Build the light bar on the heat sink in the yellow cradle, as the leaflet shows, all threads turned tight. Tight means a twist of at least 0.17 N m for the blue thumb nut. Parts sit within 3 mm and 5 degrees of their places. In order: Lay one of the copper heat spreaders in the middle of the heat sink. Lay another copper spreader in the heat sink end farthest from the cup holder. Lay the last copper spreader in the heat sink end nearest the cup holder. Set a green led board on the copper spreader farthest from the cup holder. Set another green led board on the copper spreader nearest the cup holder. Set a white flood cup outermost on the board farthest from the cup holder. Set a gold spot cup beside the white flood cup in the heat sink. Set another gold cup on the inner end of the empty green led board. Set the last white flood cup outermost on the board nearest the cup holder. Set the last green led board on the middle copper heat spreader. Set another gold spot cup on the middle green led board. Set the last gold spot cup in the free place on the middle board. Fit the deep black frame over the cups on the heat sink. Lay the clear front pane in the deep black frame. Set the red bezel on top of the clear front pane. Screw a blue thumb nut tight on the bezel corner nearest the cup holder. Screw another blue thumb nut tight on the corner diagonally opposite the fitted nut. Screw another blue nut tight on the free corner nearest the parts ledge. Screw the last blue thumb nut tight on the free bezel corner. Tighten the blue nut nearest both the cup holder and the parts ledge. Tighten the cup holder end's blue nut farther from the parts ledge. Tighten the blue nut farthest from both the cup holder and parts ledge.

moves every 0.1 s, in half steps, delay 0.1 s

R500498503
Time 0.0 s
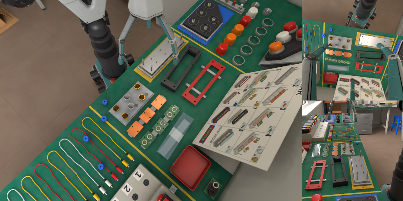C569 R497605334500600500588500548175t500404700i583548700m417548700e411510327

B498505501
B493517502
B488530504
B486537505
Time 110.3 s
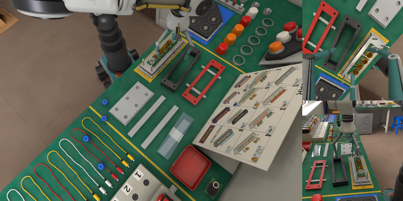C569 R525651367500600500418500558119t500434700i557533700m443533699e453548324

R535516481
R531522480
R527530484e518522504
R520536488
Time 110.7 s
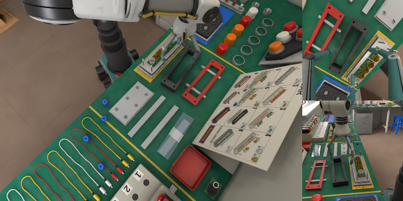C569 R530654363500600500418500558119t500434700i557533700m443533699e456551324

R514540494
R510540496
R506540500
R503530500
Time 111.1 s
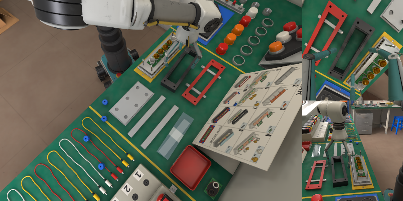C569 R533661361500600500418500558119t500434700i557533700m443533699e459555324

R501518501
hold
R500502503
hold
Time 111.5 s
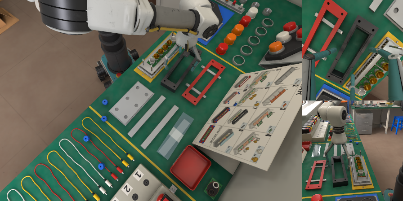C569 R533664361500600500418500558119t500434700i557533700m443533699e459557324

hold
hold
R501510504500498500500
R501522504
R501532504
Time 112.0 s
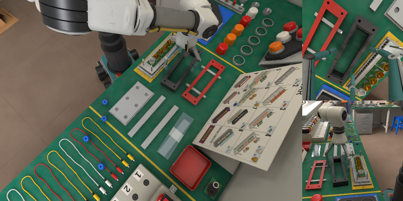C569 R533667361500600500418500557119t500434700i557533700m443533699e460558324

R500532503t500502500i499499500m503498500
R500524503t500508500i494496500m508496500
R499516501t500512500i491495500m511494500
R501508501t500512500i491495500m511494500
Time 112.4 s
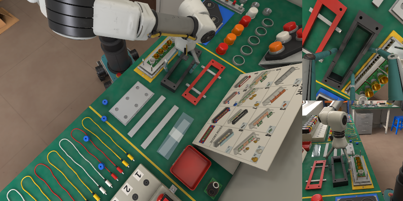C569 R533671361501600500418500557106t500439700i552530700m450529699e461560324

R500504503t500498500i490495500m510494500
Ri490494500m499500500
Ri491494500
Rt500507500i501499500m502497500
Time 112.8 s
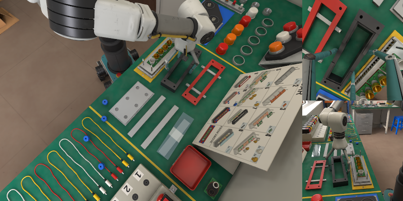C569 R533671361500600500418500557099t500437700i543526700m453528699e461561324

R501498501t500512500i494495499m512492499
Rt500516499i488491498m519489498
Ri486490498m515490498
R500488503t500518499i486488498m511489499
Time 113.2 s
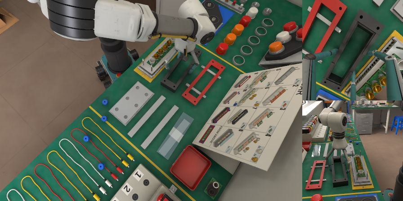C569 R533671361500600500418500557089t500440699i539526699m463526699e461561324

R500472503t500517499i490488498m507488499
R499442504i493488499m506488499
R497412506
R486390514i494487499m506487499
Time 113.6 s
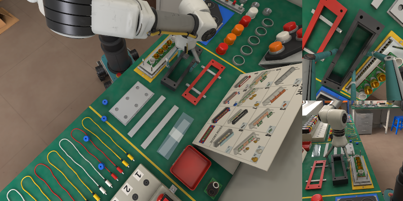C569 R533664361500600500418500557088t500440699i538526699m462526699e459557324

R472380529500502500500
R450400549499506501500
R428434569499510501500i495487499m505487499e466436509
R412472582499510501500e472444512
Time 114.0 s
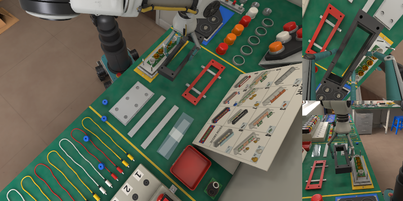C569 R524647370501600499420501560088t500439699i538525699m462525699e453545325

R408492586500510500500
R419504575501510501500i496487499m504487499
R440512556501508501500
R467514535i496486499m503487499
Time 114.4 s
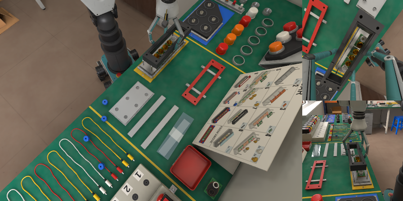C569 R512647380501600500423501564088t500439699i538525699m462524699e450538327

R485514519
R496508507
hold
hold
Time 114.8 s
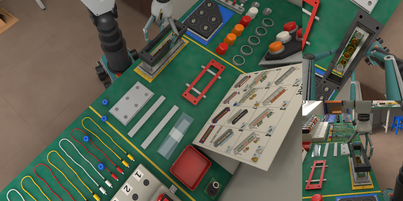C569 R510650382500600500423500564088t500439699i538524699m462524699e451539328

hold
R500504503
R500512503
R500514503
R500512503
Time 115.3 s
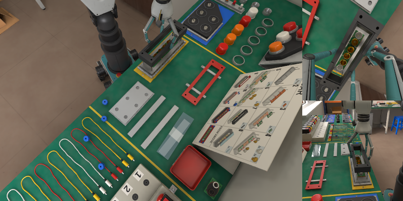C569 R510651382500600500423500564088t500439699i538524699m462524699e452540327

R500508503
R500506503t501518500m502488499
R500504503
hold
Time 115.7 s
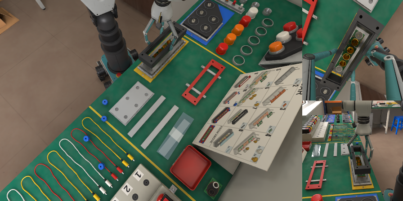C569 R510653382500600500423500564088t500439699i538524699m461524699e452540327

hold
hold
R500508503
R500520503
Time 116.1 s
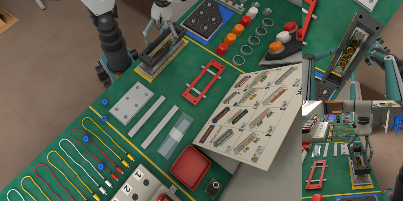C569 R510654382500600500423500564088t500438699i538524699m461523699e452541327

R500532503
R501536501
R503536503
R500534503
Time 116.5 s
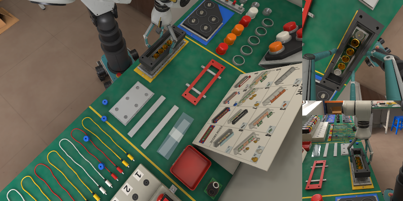C569 R510660382500600500423500564088t500438699i538524699m461523699e455544327

R500526503
R500518503t501514500i496492499m502493499
R500510503t500505500i499497500m501497500
R501506501t500499500i501500500m499500500
